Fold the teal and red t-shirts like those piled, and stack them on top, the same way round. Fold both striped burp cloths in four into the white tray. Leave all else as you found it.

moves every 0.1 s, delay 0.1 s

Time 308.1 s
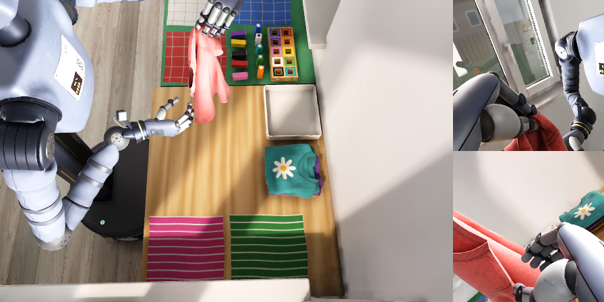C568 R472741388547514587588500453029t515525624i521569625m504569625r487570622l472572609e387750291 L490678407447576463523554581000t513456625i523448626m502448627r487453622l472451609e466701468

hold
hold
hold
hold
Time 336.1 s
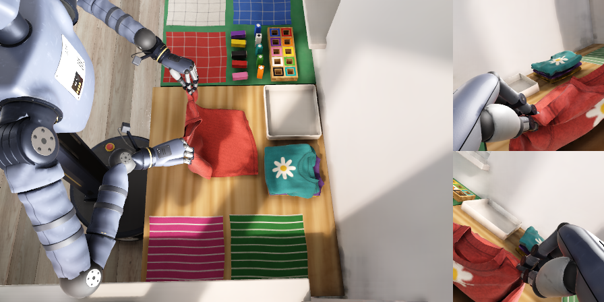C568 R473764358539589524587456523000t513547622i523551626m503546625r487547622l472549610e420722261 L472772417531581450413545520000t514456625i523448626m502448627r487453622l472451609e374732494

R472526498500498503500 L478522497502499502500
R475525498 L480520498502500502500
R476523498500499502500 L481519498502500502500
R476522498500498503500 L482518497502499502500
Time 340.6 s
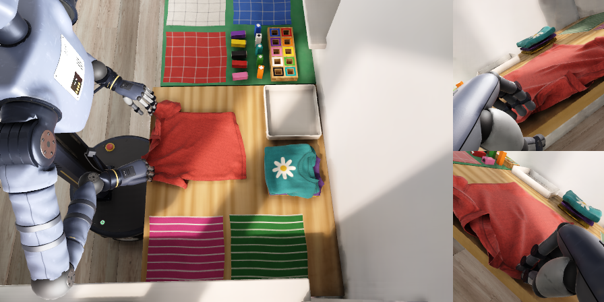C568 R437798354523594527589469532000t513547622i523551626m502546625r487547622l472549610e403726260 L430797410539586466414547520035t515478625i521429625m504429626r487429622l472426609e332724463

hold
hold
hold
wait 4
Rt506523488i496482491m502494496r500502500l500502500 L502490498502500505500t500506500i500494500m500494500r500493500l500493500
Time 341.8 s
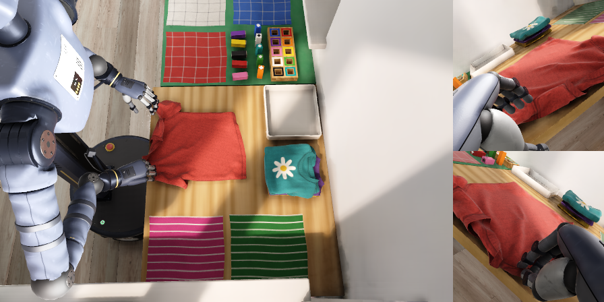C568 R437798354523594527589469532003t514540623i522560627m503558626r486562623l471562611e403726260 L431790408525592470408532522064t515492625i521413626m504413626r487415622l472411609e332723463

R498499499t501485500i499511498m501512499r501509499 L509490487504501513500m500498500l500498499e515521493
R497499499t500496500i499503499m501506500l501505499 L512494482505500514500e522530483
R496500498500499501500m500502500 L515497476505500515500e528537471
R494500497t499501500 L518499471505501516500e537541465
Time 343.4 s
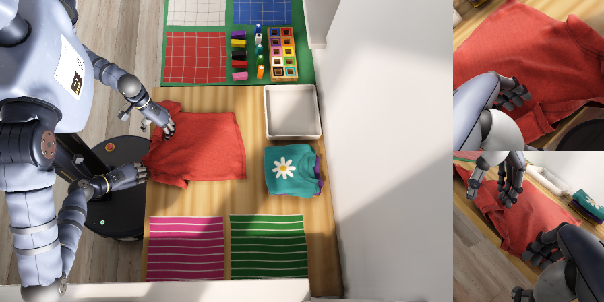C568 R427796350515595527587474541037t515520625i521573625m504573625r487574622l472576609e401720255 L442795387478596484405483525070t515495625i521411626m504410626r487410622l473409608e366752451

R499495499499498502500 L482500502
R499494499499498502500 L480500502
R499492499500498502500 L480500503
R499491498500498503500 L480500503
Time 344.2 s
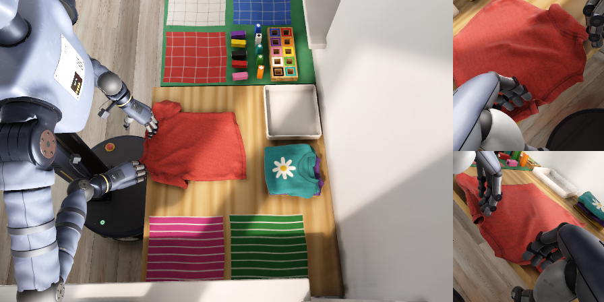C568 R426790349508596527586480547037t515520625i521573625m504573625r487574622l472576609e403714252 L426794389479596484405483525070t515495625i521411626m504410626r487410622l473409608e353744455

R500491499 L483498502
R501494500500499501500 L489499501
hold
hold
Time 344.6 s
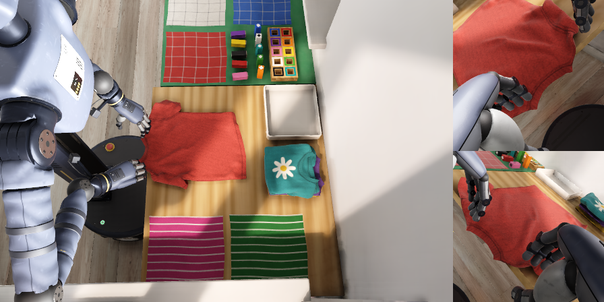C568 R426787348505596527585482549037t515520625i521573625m504573625r487574622l472576609e404710250 L420794389479596484405483525070t515495625i521411626m504410626r487410622l473409608e347740457

R500500500
R500499500t500503500i500497500m500497500r500497500l500497500 L501498501t500497500i500504500m500504500r500504500l500507501
R501496501499499501500t500505499m500499500 L505490503501502499500t500490500i500511500m500512500r500512500l500515501
R503492502498498501500t500502500m500498500 L510481505501504498500t500490500i500511500m500512500r500512500l500514501
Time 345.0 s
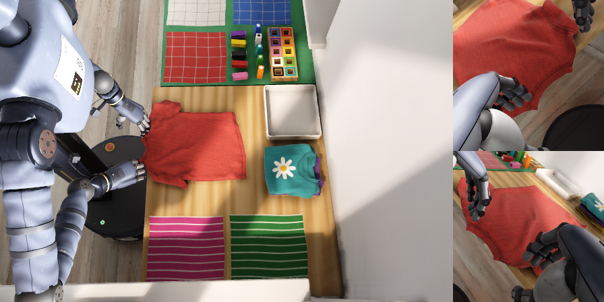C568 R426787348505596527585482549034t515522625i521572625m504572625r487572622l472575609e404710250 L421793390479596484405483526066t515494625i521413626m504413626r487412622l473414609e347740457

R505491503498497500500t500505499i500498499 L514477506500506497500t500490500i500511500m500513500r500512500l500511500
R505492504498496500500t500499500i501500500m501500500 L516479507500507497500t500491500i500512500m500513500r500512500l500510500
R505493505498495501500m500499500 L519484507500508497500t500491500i500512500m500508500r500511500l500504500
R506495506498494501500i500501500 L521489507500508497500t500489500i500506500m500506500r500506500l500504500
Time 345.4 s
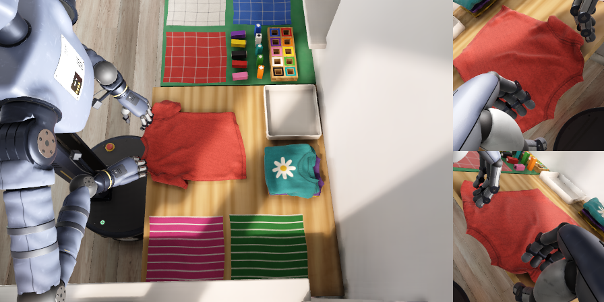C568 R428783350502597524583485554030t515525624i521570625m504571625r487571622l472573609e406709250 L427784393482597487407487534036t515481625i521429626m504430626r487429622l472430609e352742460

R507496509497493500500 L524494508501509497500t500497499i500503499m500503499r500503500
R507497512497492500500 L527497508501511497500t500488497i500508498m500505498
R508498516497490500500 L531500508500514497500t500497499i500502499m500502499
R509498521497488500500e526512511 L535500509500515496500t500491498i500504499m500502499
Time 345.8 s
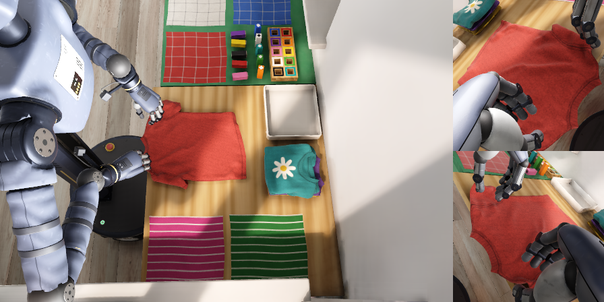C568 R430782354500598520576487563031t515523624i521570625m504570625r487571622l472573609e410711251 L438782396484598491413491548018t515470623i521438624m504436624r487434622l472432609e365747466

R510498525497486500500 L539500510500516496500t500503501i500497501m500498501
R510499527497485500500 L540500510500517497500t500499500i500500501m500500501
R510499530497485499500 L540501509500518497500t499504502i500497501m500498501
R510498531497485499500 L540501508500518496500
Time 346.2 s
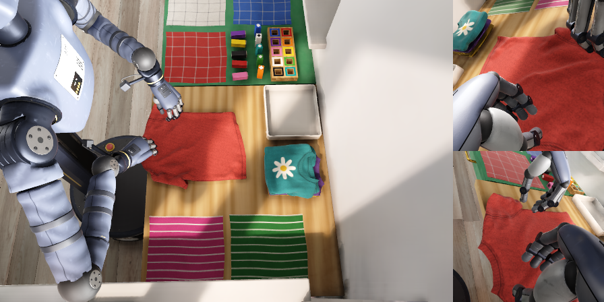C568 R434781365496599515561490578031t515523624i521570625m504570625r487571622l472573609e422717258 L454782400488599495427495568018t515469623i521437625m504435625r487434622l472432609e385748475

R509499532497485499500 L540501508500517496500
R509499534498484499500e543506533 L540500509500517497500t500501500
R510499535498485499500e544503536 L539500508499517497500
R510499535497485498500e540501537 L538501507499517497500
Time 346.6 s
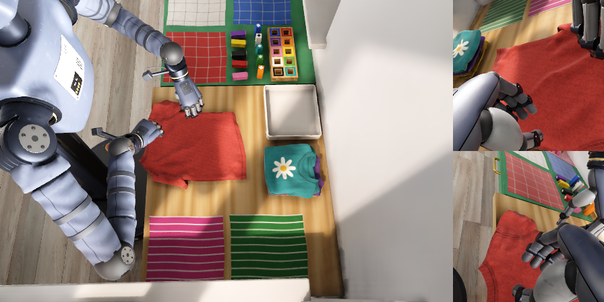C568 R438781379495599510541493591031t515523624i521570625m504570625r487571622l472573609e439722271 L472782404492600498447497585022t515472625i521435625m504434625r487434622l472432609e405745479

R508500534498486498500e535499538 L535502506499516497500
R507500533499487498500 L532502506499514497500
R507501532499489499500 L528503505499513497500
R506503532498490499500 L526505504500512497500
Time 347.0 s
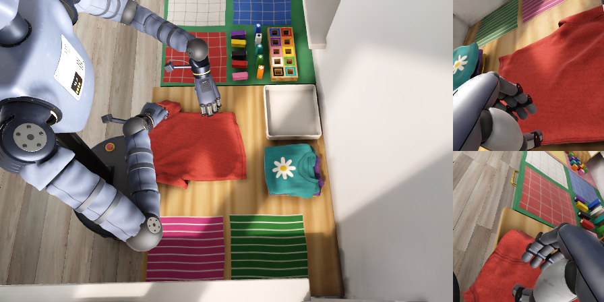C568 R441781393497600506522495597031t515523624i521570625m504570625r487571622l472573609e455722287 L487784407495600498468500595022t515472625i521435625m504434625r487434622l472432609e419742479

R506506532499490498500 L524509504500511498500
R506509532499491498500 L523511503499510498500
R505511531499492498500 L521513503499510498500
R505512532500492499500e512497537 L520515502500509498500
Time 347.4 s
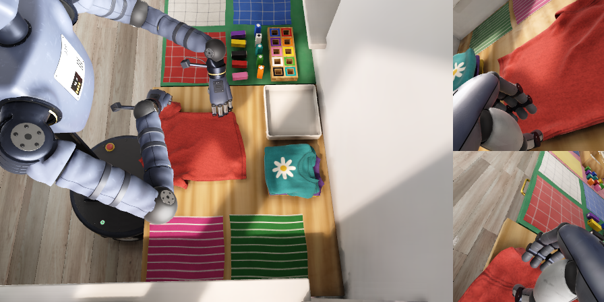C568 R444784407498600503508497600031t515523624i521570625m504570625r487571622l472573609e463721303 L497788409498600498484502599022t515472625i521435625m504434625r487434622l472432609e429740475

R505514532500492499500e510496538 L519516502500508498500
R504513530500493498500e506498535 L516515502499507498500
R502508519 L509509501500505499500
hold
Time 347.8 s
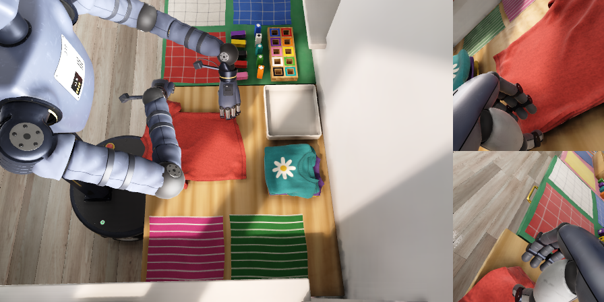C568 R446790420500600503497497600031t515523624i521570625m504570625r487571622l472573609e467720319 L505794410500600497496503600022t515472625i521435625m504434625r487434622l472432609e436738469

R500500500500500500500 L500499499
R499499499
hold
hold
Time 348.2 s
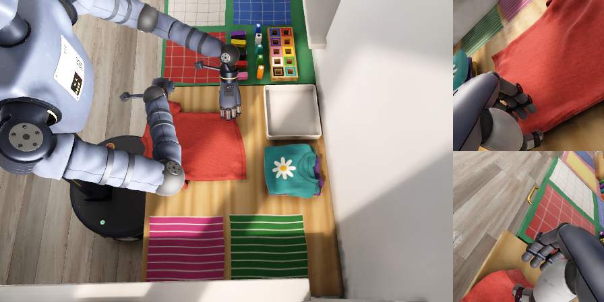C568 R446790421500600502497498600031t515523624i521570625m504570625r487571622l472573609e467720321 L505794410500600498497502600022t515472625i521435625m504434625r487434622l472432609e437738468

hold
R501507500 L500504500
R502513500 L501507500
R502516500 L501509500
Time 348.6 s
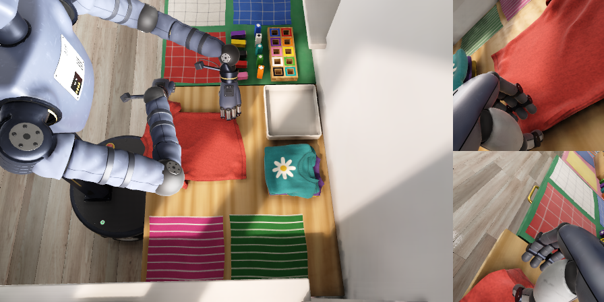C568 R446792421500600502497498600031t515523624i521570625m504570625r487571622l472573609e467720321 L505795410500600498497502600022t515472625i521435625m504434625r487434622l472432609e437738468

R502515500 L501509500
R502515500 L500509500
R502514500 L500508500
R501509499 L500505500
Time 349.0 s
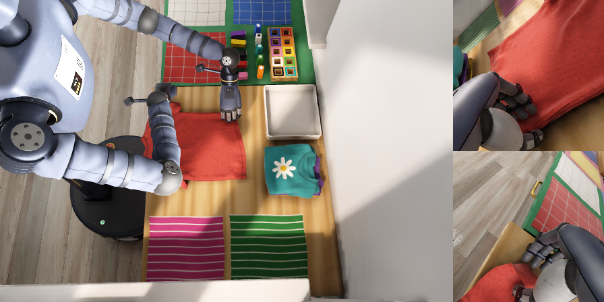C568 R447799421500600502497498600031t515523624i521570625m504570625r487571622l472573609e465723322 L505799410500600497497503600022t515472625i521435625m504434625r487434622l472432609e437739467

Ri500501500r500497500l501497500
R501502499t500505500i500499500m500499500r500495500l501494500
Rt500507499i500497500m500498500l500495500
Rt501510498i500495499m500497499 Lt500495500i500504500m500504500r500505500l500505500
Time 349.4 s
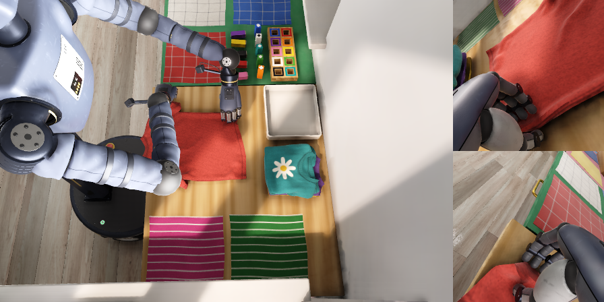C568 R447800421500600502497498600030t515525624i521570625m504569625r487567622l473569609e465724323 L505800410500600497497503600022t515472625i521435625m504434625r487434622l472432609e438739466

R500502499t502519495i500490498m500494498r500498500l500498500 L500501498t500494500m500505500
R500501498t503527490i499486496m500491497r500498500l500498500 L500501496i500505500m500505500r500506500l500506500
R500501497t502522491i499488497r500497500l500497500 L500501495t500495500i500505500m500505500r500506500l500506500
R500500497t501514494i500490497m500494499r500496500l500496500 L501501495t500495500i500504500m500505500r500506500l500506500
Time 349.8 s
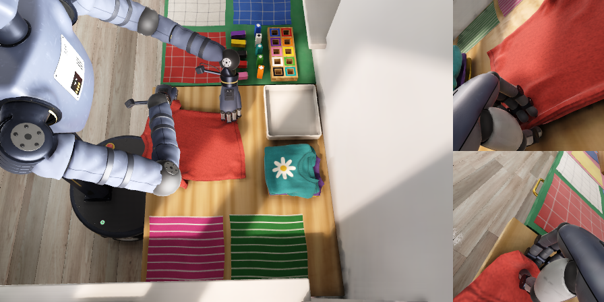C568 R447800420500600502497498600001t517545619i520561623m504562623r487565622l472566609e465724322 L505800409500600498497502600012t515467625i521440625m504440625r487440622l472438609e438739466

R500500497t501513495i500489497m500495500r500496500l500496500 L501501494t500494499i500504500m500505500r500506500l500506500
R501500497t502513494i500488496m501495499r500496500l500497500 L500501495t500494499i500504500m500505500r500506500l500506500
R501500497t501515494i499486496m501494499r500496500l500497500 L500501497t500494499i500504500m500504500r500506500l500506500
R500500497t501515493l500497500 L500501498i500504500m500504500r500506500l501506500
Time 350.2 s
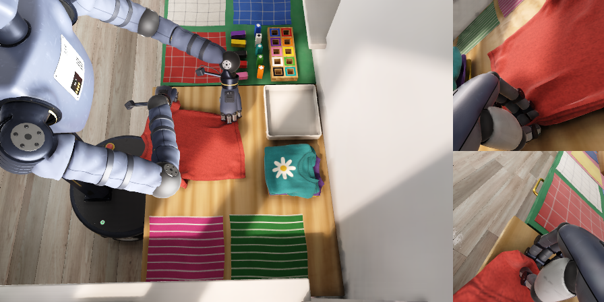C568 R447800419500600502497498600000t517546619i521561624m504558623r487560622l472562609e465724321 L506800407500600498497502600002t514463625i521446625m504446625r487448622l472446610e438739465

R500500497t501516492i499485495m500494498r500497500l500497500 Lt501498499i500505500m500505500
Rt502517492i500484495m500493498r500497500l500497500 Li500505499m500505500
Ri500484494 Lt501495499i500505499m500503500
Rt502518491i499483494m500493498r500498500l500498500 L500501500t501482495i499506497m501502498
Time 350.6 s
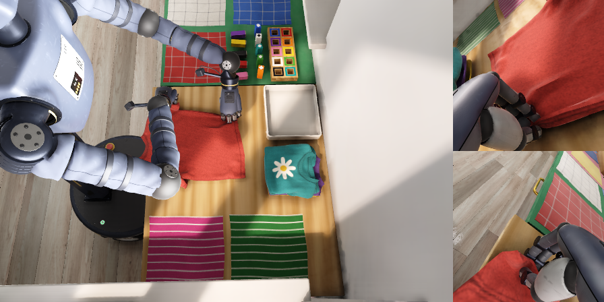C568 R447800418500600503497497600000t517546620i521561625m504557624r487556622l472558609e465724320 L506800406500600498497502600001t515466625i521449626m503450626r487453622l473451610e438739464

R500500500t501519490m500493497r500498500 Lt503470488i498512494m501505496
Rl501498500 Lt505462482i498518491m501508495
Ri499482493
hold
hold
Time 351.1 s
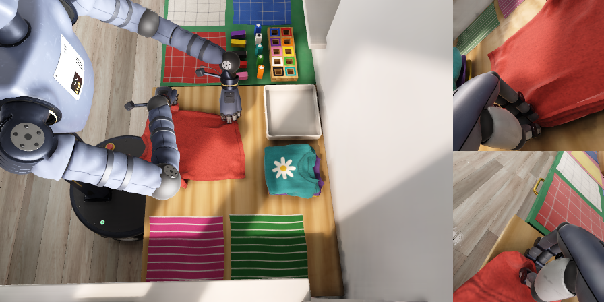C568 R447800418500600502497498600000t517546620i520560625m504555624r487553622l473555609e465724320 L506800406500600498497502600000t514463625i520448626m504449625r487452622l473451610e438739464

R501490494502500500500t502520490 L500495498502500500500
R501479487503500500500 L500489496504500500500
R500476483504500500500m501493497r500499500 L501486494505499500500
R499478482505500500500i500481493l500499500 L500487493505499500500m501510495
R500480482505500500500 L500489493506500500500
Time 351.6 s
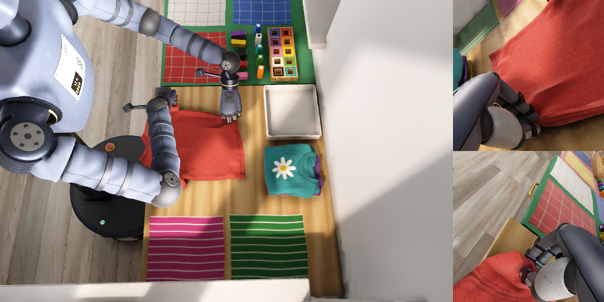C568 R448793414500600506497494600000t517547621i520561625m504555624r487553622l473555609e465721313 L506796405500600502496498600000t514462625i520448626m504449625r487452622l473451610e439739465

R501482480505500501500 L501490493506500500500
R501483478505500501500t502521490m501492497r500499500 L500491491507500500500
R500484476506500500500e496487469 L500492489507500501500
R500486475507500500500t502521489e493487467 L500493487507501501500
